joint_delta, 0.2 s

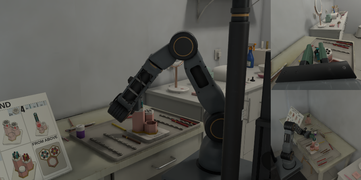R joints -33 19 124 -82 96 143, 443 28 186, 40 -92 0, -92 -40 0, 20. Torso joints 333. Base. Camera -386 956 537, 65 -72 -25, -75 -66 -2

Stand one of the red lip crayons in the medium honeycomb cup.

B500500500
